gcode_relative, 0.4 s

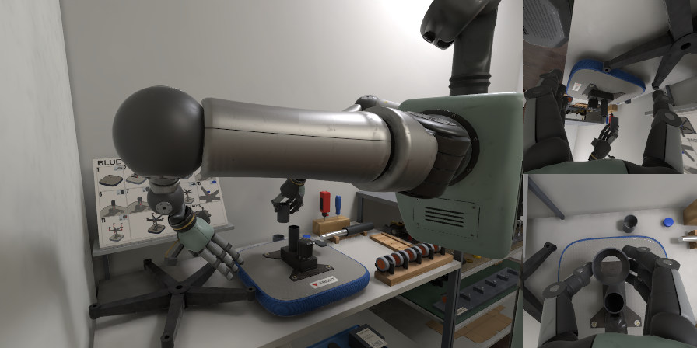R 630 -124 251, 55 -18 -81, -30 -95 1, 44, tips 0 -30 145, 23 26 146, 0 32 147, -23 27 146. L 523 290 223, 7 -54 -84, 99 13 0, 126, tips 0 76 145, 23 -74 147, 0 -74 147, -23 -74 147. Base. Camera -57 690 568, 69 -70 -17, -71 -70 -2

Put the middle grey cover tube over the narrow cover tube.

T1 G91 G1 X-59.6 Y17.3 Z11.1 A0.0 B0.0 C0.0 S29.1
T2 G91 G1 X-0.3 Y0.1 Z0.2
